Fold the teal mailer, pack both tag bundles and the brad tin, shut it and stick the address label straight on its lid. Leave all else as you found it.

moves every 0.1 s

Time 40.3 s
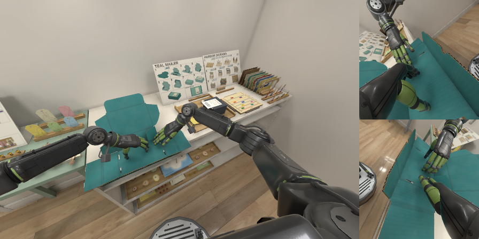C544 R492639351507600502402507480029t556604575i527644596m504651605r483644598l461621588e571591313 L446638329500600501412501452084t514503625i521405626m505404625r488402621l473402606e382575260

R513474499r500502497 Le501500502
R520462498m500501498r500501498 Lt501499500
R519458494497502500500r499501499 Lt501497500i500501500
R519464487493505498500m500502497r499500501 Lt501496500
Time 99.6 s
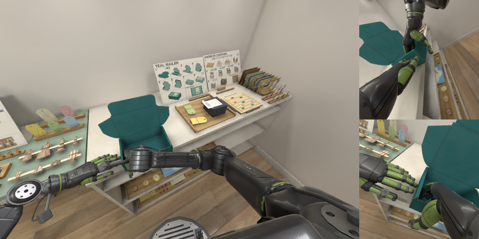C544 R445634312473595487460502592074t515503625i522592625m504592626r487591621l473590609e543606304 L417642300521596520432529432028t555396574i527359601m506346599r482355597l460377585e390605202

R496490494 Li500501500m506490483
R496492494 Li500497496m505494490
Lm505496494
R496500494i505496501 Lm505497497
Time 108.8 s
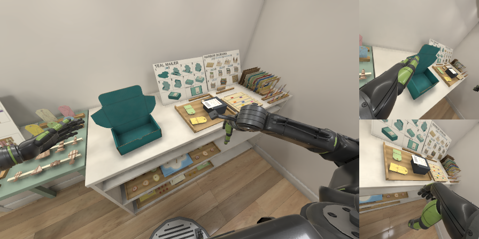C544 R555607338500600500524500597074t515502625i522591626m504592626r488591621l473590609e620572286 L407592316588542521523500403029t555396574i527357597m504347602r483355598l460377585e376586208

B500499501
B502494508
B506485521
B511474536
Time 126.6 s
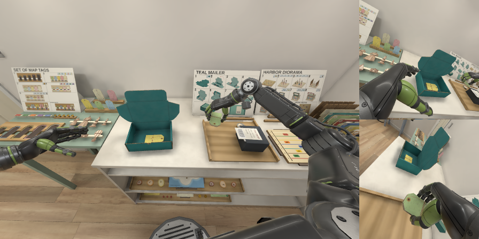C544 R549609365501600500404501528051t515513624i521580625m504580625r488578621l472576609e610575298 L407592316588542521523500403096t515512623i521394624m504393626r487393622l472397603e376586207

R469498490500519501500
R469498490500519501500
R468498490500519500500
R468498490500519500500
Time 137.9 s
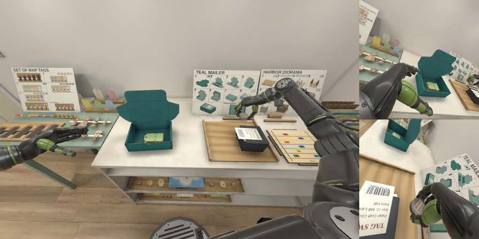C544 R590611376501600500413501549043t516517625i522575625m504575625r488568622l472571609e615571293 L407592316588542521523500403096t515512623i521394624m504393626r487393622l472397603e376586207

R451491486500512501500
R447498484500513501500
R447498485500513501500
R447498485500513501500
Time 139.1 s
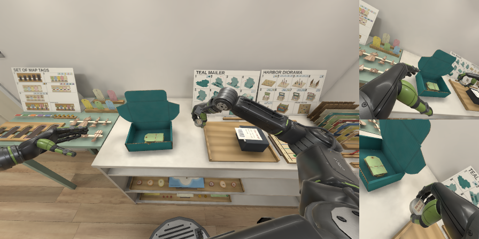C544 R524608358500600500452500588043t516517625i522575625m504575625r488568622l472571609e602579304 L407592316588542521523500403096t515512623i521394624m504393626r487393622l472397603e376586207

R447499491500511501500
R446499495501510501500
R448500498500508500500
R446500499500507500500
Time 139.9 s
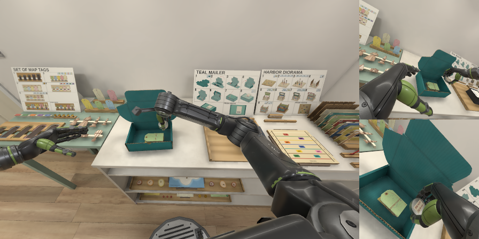C544 R477609356500600500477500597043t516517625i522575625m504575625r488568622l472571609e556583319 L408592316588542521523500403096t515512623i521394624m504393626r487393622l472397603e377586207

R447500500501508501500
R447500500501508501500
R448502500500507500500e442484491
R455511499500506500500e452479491
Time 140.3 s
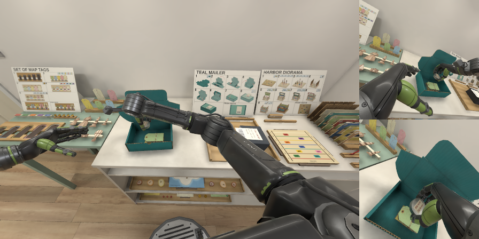C544 R454610356501600499488501599043t516517625i522575625m504575625r488568622l472571609e532578317 L408592316588542521523500403096t515512623i521394624m504393626r487393622l472397603e377586207

R463523500501505501500e461480491
R480537500501503501500e477490493
R495545501e491503495
R503542500e498514495
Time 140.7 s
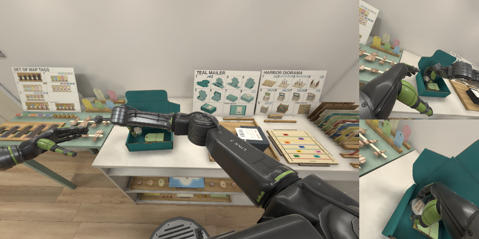C544 R444625356501600500493500600043t516517625i522575625m504575625r488568622l472571609e521574314 L408592316588542521523500403096t515512623i521394624m504393626r487393622l472397603e377586207

R503534500e497515494
R501524499t502514498
R501518499
R502509499
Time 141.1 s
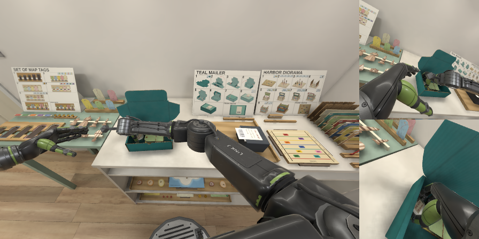C544 R444637356500600500493500600043t516517625i522575625m504575625r488568622l472571609e520579312 L408592316588542521523500403096t515512623i521394624m504393626r487393622l472397603e377586207

R502502499
R502502499t500514498m500495499
hold
R501499499
hold
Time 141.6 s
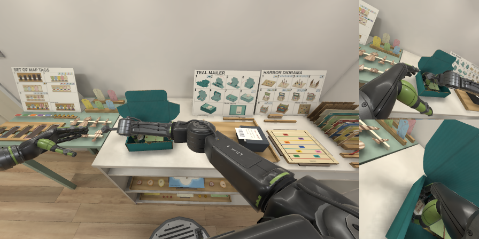C544 R444637356500600500493500600043t516517625i522574625m504575625r488568622l472571609e520579312 L408592316588542521523500403096t515512623i521394624m504393626r487393622l472397603e377586208

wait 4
R501498499
hold
Ri499491499
Rt500507499i500496499m500498499
Rt500499500i500501500m500501500
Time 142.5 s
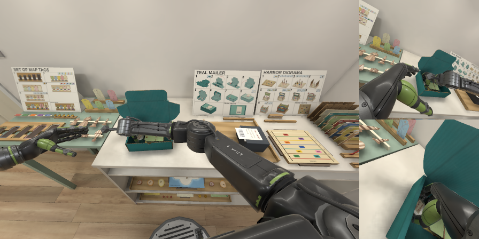C544 R444637356500600500493500600044t516516625i521575626m504575625r488568622l472571609e520579311 L408592316588542521523500403096t515512623i521394624m504393626r487393622l472397603e377586207

Rt500498500i500502500m500502500r500503500l500503500
Rt500496500i500504500m500504500r500505500l500505500
Rt500490500i500511500m500510500r500513501l500516500
Rt499492500r500514500l500515500
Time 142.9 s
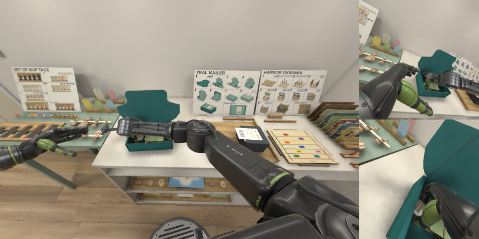C544 R444637356500600500493500600055t516511625i522581626m504581626r488574622l472579610e520579312 L408592316588542521523500403096t515512623i521394624m504393626r487393622l472397603e377586207

Rt499496500i500506500r500512500
hold
R502493499t500501500i499500500
R502484499
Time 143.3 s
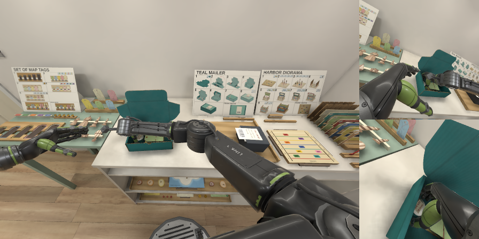C544 R444636356500600500493500600064t515507625i521587626m504586625r488586622l472588609e521579312 L408592316588542521523500403096t515512623i521394624m504393626r487393622l472397603e377586207

R502471500
R502460500
R503453499e501470509
R503452498m500499500r500499500e502466508
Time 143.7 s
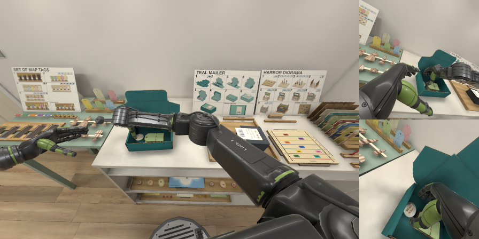C544 R444621356500600500493500600064t515507625i521587626m504586625r488586622l472588609e522571315 L408592316588542521523500403096t515512623i521394624m504393626r487393622l472397603e377586207

R508453496t500503500i500499500l501499500e505470508
R515456492t500508500i500496500m500498500r500498500l501498500e513472509
R521459488t500501500i500499500m500499500l500498500e519471510
R525461487t500506500i500496500m500497500r500498500l500498500e522474510
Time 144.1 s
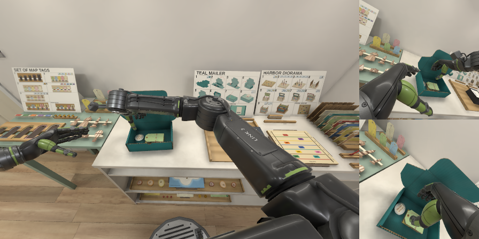C544 R449603353500600501493499600057t515512625i521584626m504585626r488585622l473586609e528559319 L408593316588542521523500403096t515512623i521394624m504393626r487393622l472397603e377586207

R524468488t500501500i500499500m500499500e519483507
R519474490t500507500i500496500m500498500e515487504
R511483493t500498500i501500500
hold
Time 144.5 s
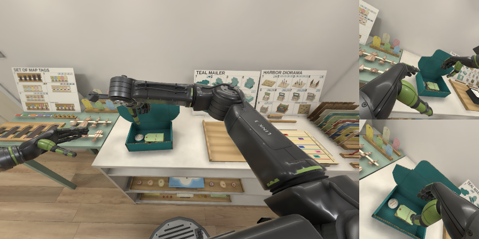C544 R456592349500600501493499600051t515516625i521581626m504583626r488583622l473585609e535552322 L408593316588542521523500403096t515512623i521394624m504393626r487393622l472397603e377586207

R502497499i500501500
Rt500498500
hold
hold
hold
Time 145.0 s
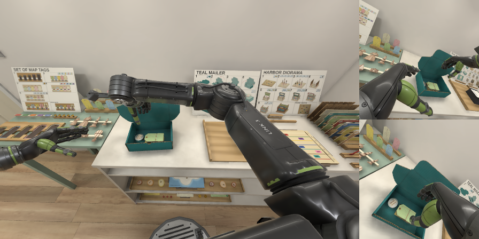C544 R457591349500600500492500600055t515512625i521582626m504582626r488583622l473585609e536552322 L408592316588542521523500403096t515512623i521394624m504393626r487393622l472397603e377586207

R502499499
hold
R502499499500501500500
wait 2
B500501499
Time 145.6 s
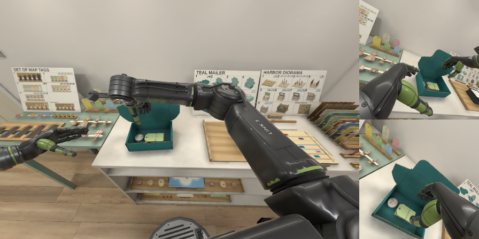C544 R457591349500600500493500600055t515512625i521582626m504582626r488583622l473585609e536552322 L408592316588542521523500403096t515512623i521394624m504393626r487393622l472397603e377586207

B502509490
B505522477
B507531467
B507533466
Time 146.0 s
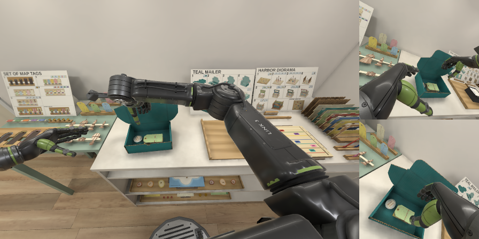C544 R456591349500600500493500600055t515512625i521582626m504582626r488583622l473585609e534552322 L407592316588542521523500403096t515512623i521394624m504393626r487393622l472397603e375586208

B506526474
B503513488
hold
hold
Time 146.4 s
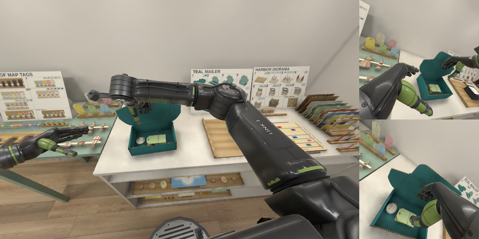C544 R459591349501600500493500600055t515512625i521582626m504582626r488583622l473585609e539552322 L410593316589542521523500403096t515512623i521394624m504393626r487393622l472397603e379586207

R505498499
hold
hold
hold
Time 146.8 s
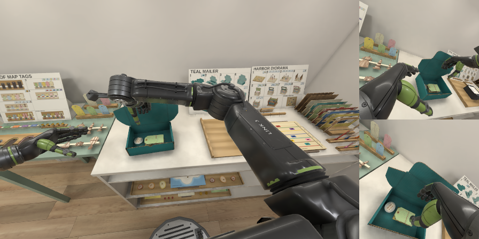C544 R457591349500600500493500600055t515512625i521582626m504582626r488583622l473585609e535552321 L407592316588542521523500403096t515512623i521394624m504393626r487393622l472397603e377586207

hold
hold
hold
R506487499500499500500 L505494512t500496501i500503501m500504500r500504500l500501501
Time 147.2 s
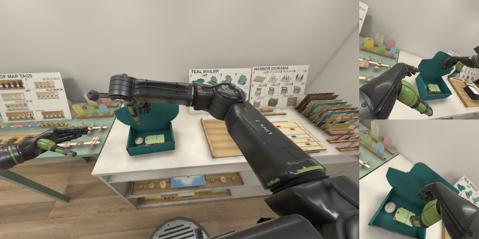C544 R457591349500600500493500600055t515512625i521582626m504582626r488583622l473585609e536552322 L408592316588542521523500403096t515512623i521394624m504393626r487393622l472397603e377586207

R509475499500497500500 L507489526500501500500t500489503m500502500r500506500l500502501
R513464500500495500500 L509483539t500492501i500503501m500504500r500504500l500504502e504515547
R517458501500495500500t500501500m500499500r500499500l500499500 L512481545500501499500t500489500i500511500m500510500r500509500l500507503e510519556
R518455506499495500500t500500499i500499500 L514479548500502499500t499492499i500512500m500511500r500512500
